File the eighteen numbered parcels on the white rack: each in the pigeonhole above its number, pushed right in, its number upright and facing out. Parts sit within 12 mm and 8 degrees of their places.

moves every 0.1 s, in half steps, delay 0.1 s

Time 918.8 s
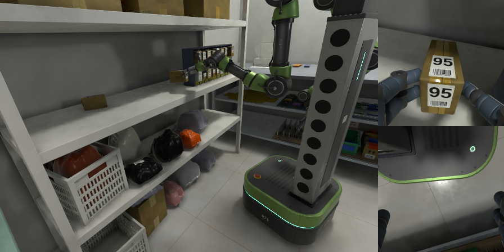C524 R694651531500600500441500581126t500425646i512574647m488574647e726538496 L495551553412536530534506594044t500531645i512470647m488470647e606558470

L648500488498490507500
L647502496500496508500
L641504507501504507500
L635504518503510506500
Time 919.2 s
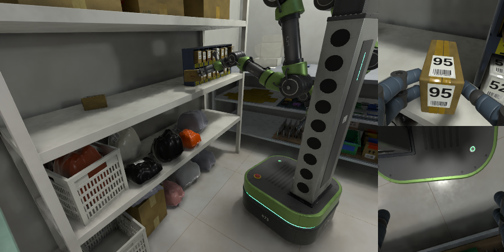C524 R694651531500600500441500581126t500425646i512574647m488574647e726538496 L519551550409534522526508596044t500531645i512470647m488470647e614554451

L624504536503514503500
L618506553504516502500
L615506577506518497500
L618506595506520495500
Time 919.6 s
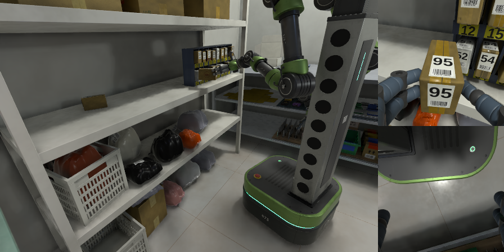C524 R694651531500600500441500581126t500425646i512574647m488574647e726538496 L544551554409531529532508594044t500531645i512470647m488470647e605551439

L618504609506520495500
L616504619504520496500
L611504623504518496500
L610504624503516494500
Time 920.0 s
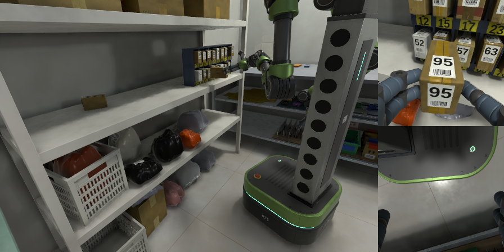C524 R694651531500600500441500581126t500425646i512574647m488574647e726538496 L564552572414531540543504590044t500531645i512470647m488470647e595555451

L608504626502516496500
L607502627502514496500
L604502630502514496500
L604500630502514496500
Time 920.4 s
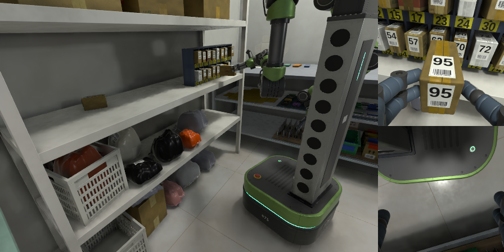C524 R694651531500600500441500581126t500425646i512574647m488574647e726538496 L580553590418532546550502587044t500531645i512470647m488470647e597559472

L600500631500514497500
L598500632500514497500
L591500636500512497500
L580500636500512497500
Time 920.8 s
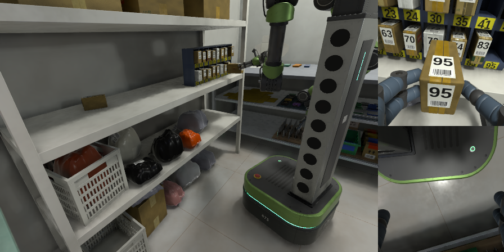C524 R694651531500600500441500581126t500425646i512574647m488574647e726538496 L598553613422533552556501583044t500531645i512470647m488470647e604557494

L559500628501510499500
L538500614500508500500
L517500587500506500500
L503498560
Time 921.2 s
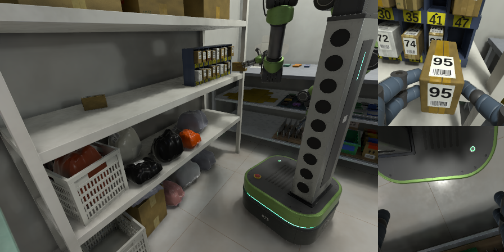C524 R694651531500600500441500581126t500425646i512574647m488574647e726538496 L611554638425534557561500580044t500531645i512470647m488470647e612550513

L496500531
hold
hold
hold
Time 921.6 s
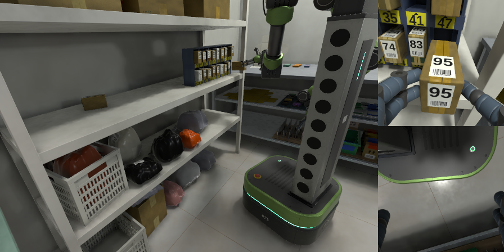C524 R694651531500600500441500581126t500425646i512574647m488574647e726538496 L612554646426534558562500579044t500531645i512470647m488470647e613547519

L499498499
hold
L491498502
L484498509
L472498517
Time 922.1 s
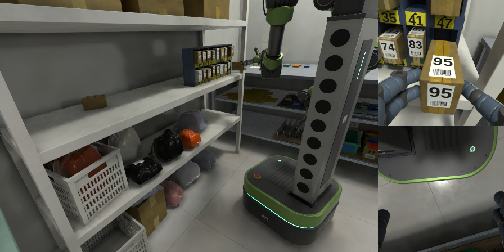C524 R694651531500600500441500581126t500425646i512574647m488574647e726538496 L611554646426534558562500579044t500531645i512470647m488470647e613547520

L465500524
L460500528
L459500529
L460500531
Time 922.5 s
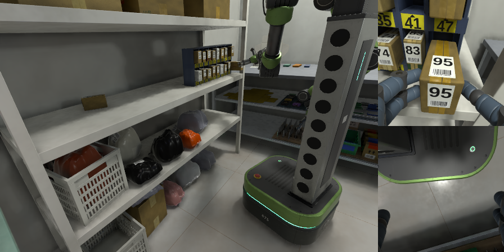C524 R694651531500600500441500581126t500425646i512574647m488574647e726538496 L606554651426534558562500579044t500531645i512470647m488470647e612546522

L459502529
L457504530
L455506530
L457508530
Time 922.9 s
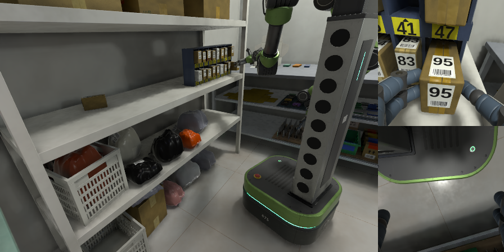C524 R694651531500600500441500581126t500425646i512574647m488574647e726538496 L599555656426534558562500579044t500531645i512470647m488470647e610544526

L463506525
L474504519
hold
hold
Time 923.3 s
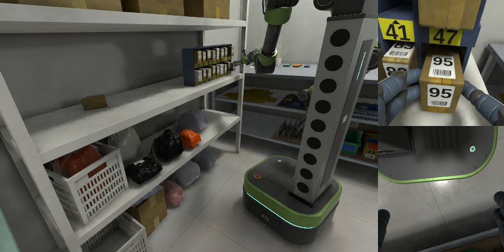C524 R694651531500600500441500581126t500425646i512574647m488574647e726538496 L593556661426534558562500579044t500531645i512470647m488470647e608542530

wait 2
Lt500491498i500509498m500508498
Lt500497499i500503499m500503499
Lt500501500i500499500m500499500
Lt500502500i500498500m500498500
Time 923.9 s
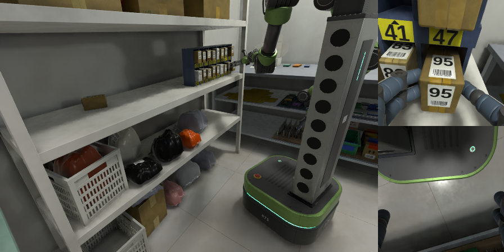C524 R694651531500600500441500581126t500425646i512574647m488574647e726538496 L593556661426534558562500578045t500531645i512470647m488469647e608541530

Lt500503500i500496500m500496500
Lt500503500i500496500m500496500
Lt500503500i500496500m500497500
Li500496500
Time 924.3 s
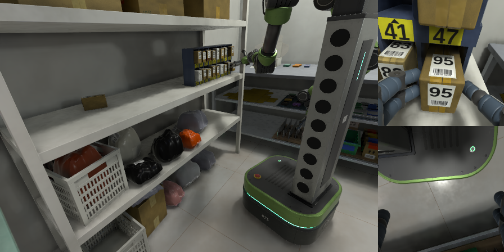C524 R694651531500600500441500581126t500425646i512574647m488574647e726538496 L593556661426534558562500579051t500534645i512467647m488466647e608541530

L502496496t500501500
L513498488
L525498477
L534498469i500500501
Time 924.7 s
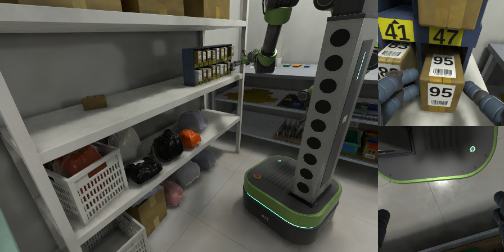C524 R694651531500600500441500581126t500425646i512574647m488574647e726538496 L593556661426534558562500579054t500536645i512464647m488465647e608542530

L533496468500498500500i500501500
L516498467500494500500
L496496469501490499500
L479498471500488500500i500501500
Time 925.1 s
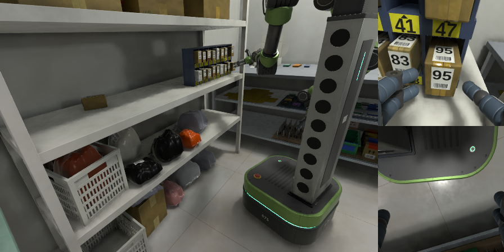C524 R694651531500600500441500581126t500425646i512574647m488574647e726538496 L598556656426534558562500579054t500536645i512464647m488465647e610544526

L474496475501488499500
L471498489
L470498503500494500500
L470498514
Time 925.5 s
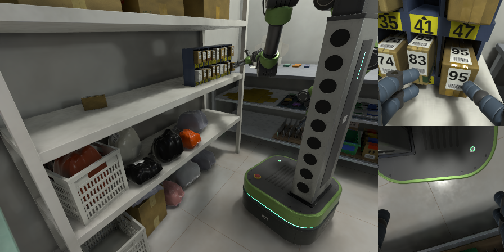C524 R694651531500600500441500581126t500425646i512574647m488574647e726538496 L595556652422535553556500583054t500536645i512465647m488465647e609545524

L472498517
L481498512
hold
Lt500501500
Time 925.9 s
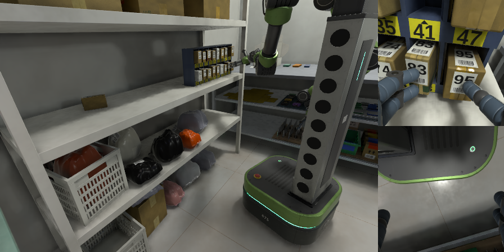C524 R694651531500600500441500581126t500425646i512574647m488574647e726538496 L591556654422534552555500583053t500535645i512465647m488465647e608544526

hold
hold
L508498490t500499500i500501500m500501500
L517498477t500495499i500504499m500504499
L519496458500498497500t500490499i500508499m500508499
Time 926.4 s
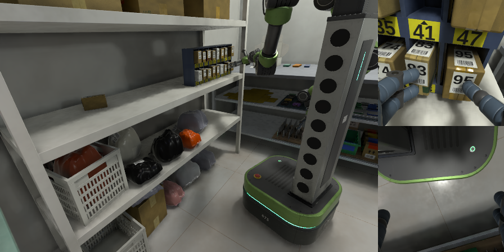C524 R694651531500600500441500581126t500425646i512574647m488574647e726538496 L591556654422534552555500583053t500535645i512465647m488465647e608544526

L510494440t500487497i500510498m500510498
L489490413499496493500t500501501i500501501m500501501
L464488392499494493500i500498501m500498501
L437486374498490491500
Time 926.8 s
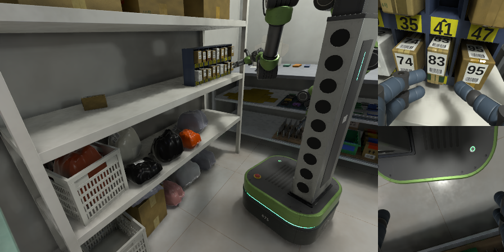C524 R694651531500600500441500581126t500425646i512574647m488574647e726538496 L593555646422536551555499584035t500525643i512473645m488473645e608548519

L420484367498490491500
L409482367498490491500
L400482369496490493500
L396482370496488493500
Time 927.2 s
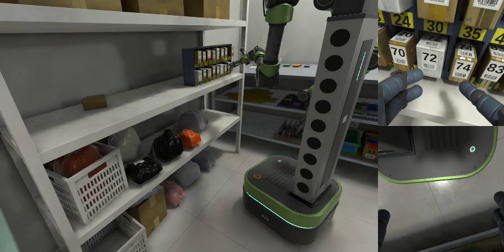C524 R694651531500600500441500581126t500425646i512574647m488574647e726538496 L581553624422541547551497586045t500532645i512470647m488470647e602555501

L394482374496488493500
L393484376496486493500
L391484377496486493500
L390484378497486494500
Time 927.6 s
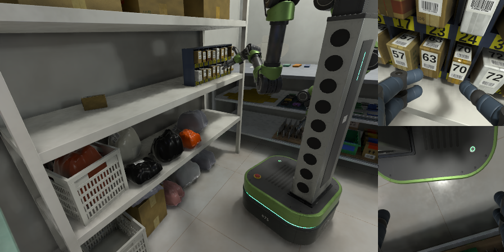C524 R694651531500600500441500581126t500425646i512574647m488574647e726538496 L561550600421546540544497590045t500532645i512469647m488469647e598558485

L391484380497486494500
L390484381499484496500
L390484384499484496500
L389486390499482496500
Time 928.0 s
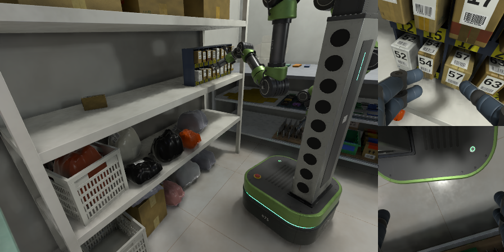C524 R694651531500600500441500581126t500425646i512574647m488574647e726538496 L543547580420550534537497593045t500532645i512469647m488469647e599559471

L392488395499482496500
L394492404497482497500
L400494413499482499500
L402494421499484499500
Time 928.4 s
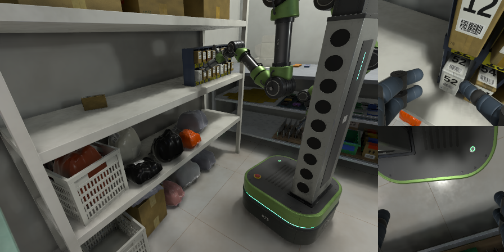C524 R694651531500600500441500581126t500425646i512574647m488574647e726538496 L524546562419552526528496596045t500532645i512469647m488469647e603558466

L403494426500484497500
L395494425500484497500
L385496423501482499500
L372498421501482499500
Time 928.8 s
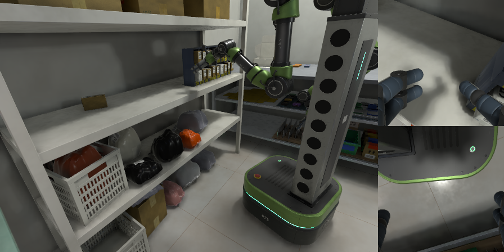C524 R694651531500600500441500581126t500425646i512574647m488574647e726538496 L507545549417553518519496598045t500532645i512469647m488469647e604558469

L365498420501482499500
L360498419503482497500
L358496421503484497500
L358496421503484497500
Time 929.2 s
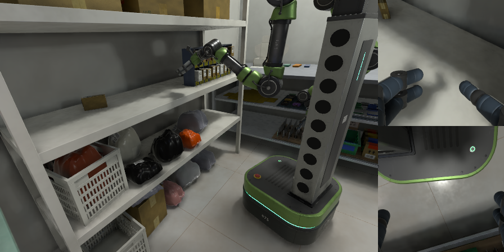C524 R694651531500600500441500581126t500425646i512574647m488574647e726538496 L485545536417554511509494599045t500532645i512469647m488469647e597559477

L358496421503486497500
L358498421503486497500
L358498421504486496500
L359498422506486497500
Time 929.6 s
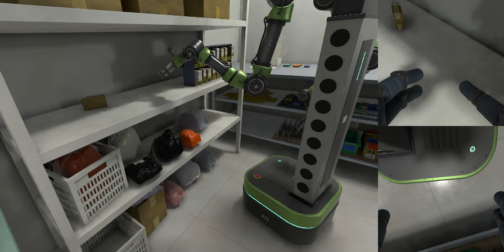C524 R694651531500600500441500581126t500425646i512574647m488574647e726538496 L463544524417556506502492600045t500532645i512469647m488469647e581557481

L359498422506488497500
L359500422506488497500
L359502422504488496500
L358504424504488496500
